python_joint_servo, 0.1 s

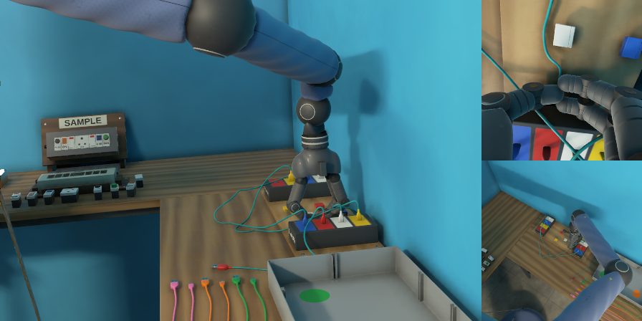R joints 72 26 -95 75 -74 -13 140, 844 -149 26, 1 -2 -100, 100 -4 1, 0, tips 0 -9 160, 15 5 161, -15 4 160. Torso joints 867. Base. Camera 340 -1481 537, 23 94 -24, 97 -25 -6
arm.servo_j([1.263, 0.455, -1.652, 1.302, -1.291, -0.231, 2.440])
arm.gripper.move(0.000)
arm.move_thumb(0.000, -0.009, 0.160)
arm.move_index(0.015, 0.005, 0.161)
arm.move_middle(-0.015, 0.004, 0.160)
torso.move(0.867)
base.move(0.000, 0.000, 0.000)

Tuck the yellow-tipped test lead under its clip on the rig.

arm.servo_j([1.309, 0.445, -1.699, 1.315, -1.299, -0.198, 2.466])
arm.move_thumb(0.000, -0.005, 0.157)
arm.move_index(0.015, 0.000, 0.158)
arm.move_middle(-0.015, 0.001, 0.158)
